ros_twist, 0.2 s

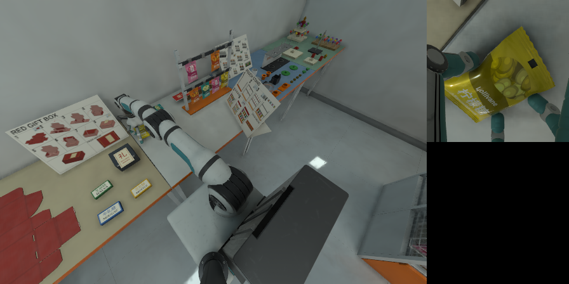R 805 70 24, 0 0 -100, -14 -99 0, 78, tips 0 -46 146, 108 -36 133, 28 38 146, -28 38 146, -108 -35 133. Base. Camera -3 138 799, 42 -39 -82, -68 -73 0

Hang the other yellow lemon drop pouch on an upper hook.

twist: {linear: {x: -0.013, y: -0.023, z: 0.136}, angular: {x: 0.09, y: 0.04, z: 0.04}}
gripper: {position: 0.075}
thumb: {thumb_x: 0.000, thumb_y: 0.005, thumb_z: 0.001}
index: {index_x: -0.015, index_y: 0.006, index_z: 0.012}
middle: {middle_x: -0.005, middle_y: -0.005, middle_z: 0.000}
ring: {ring_x: 0.005, ring_y: -0.004, ring_z: 0.000}
little: {little_x: 0.005, little_y: 0.003, little_z: 0.002}
cmd_vel: {linear: {x: 0.000, y: 0.000}, angular: {z: 0.00}}
